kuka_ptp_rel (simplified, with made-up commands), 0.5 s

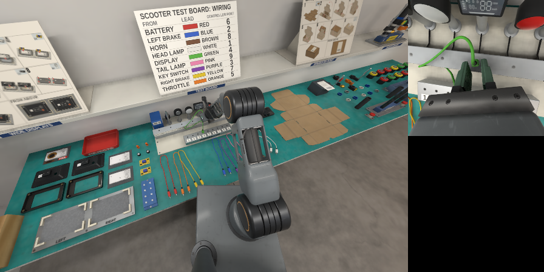R joints -12 50 92 66 14 -86, 633 165 884, 46 33 -82, 58 -81 0, 22. Torso joints 543. Base. Head 0 55. Camera 12 167 1559, 57 0 -82, 0 -100 0

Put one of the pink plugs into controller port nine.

PTP_REL {A1 0.33, A2 -4.92, A3 2.41, A4 -19.71, A5 2.33, A6 19.76}
GRIP(24.9)
